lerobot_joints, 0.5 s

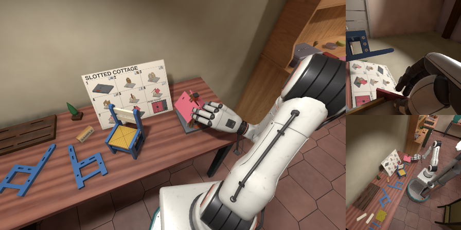R joints 45 32 131 29 132 108, 477 -19 148, 75 58 -31, -22 67 71, 15, tips 21 48 177, 34 85 178, 9 85 178, -14 57 94, -30 55 84. Torso joints 485. Base. Camera 17 148 726, 63 -7 -78, -10 -99 0
{"j1.pos": 45.1, "j2.pos": 32.3, "j3.pos": 131.0, "j4.pos": 28.6, "j5.pos": 131.8, "j6.pos": 108.3, "grip.pos": 11, "thumb_x.pos": 21.4, "thumb_y.pos": 48.4, "thumb_z.pos": 176.7, "index_x.pos": 34.0, "index_y.pos": 84.7, "index_z.pos": 177.7, "middle_x.pos": 8.8, "middle_y.pos": 84.9, "middle_z.pos": 177.8, "ring_x.pos": -13.8, "ring_y.pos": 57.3, "ring_z.pos": 94.1, "little_x.pos": -30.1, "little_y.pos": 55.3, "little_z.pos": 84.4, "t1.pos": 485.3, "forward.pos": 0.0, "left.pos": 0.0, "turn_left.pos": 0.0}

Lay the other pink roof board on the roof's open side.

{"j1.pos": 43.5, "j2.pos": 33.5, "j3.pos": 126.0, "j4.pos": 22.8, "j5.pos": 133.9, "j6.pos": 108.0, "grip.pos": 11, "thumb_x.pos": 21.3, "thumb_y.pos": 48.4, "thumb_z.pos": 176.8, "index_x.pos": 34.0, "index_y.pos": 84.7, "index_z.pos": 177.7, "middle_x.pos": 8.8, "middle_y.pos": 84.7, "middle_z.pos": 177.7, "ring_x.pos": -13.9, "ring_y.pos": 57.4, "ring_z.pos": 93.5, "little_x.pos": -30.6, "little_y.pos": 55.4, "little_z.pos": 84.4, "t1.pos": 485.3, "forward.pos": 0.0, "left.pos": 0.1, "turn_left.pos": 0.0}
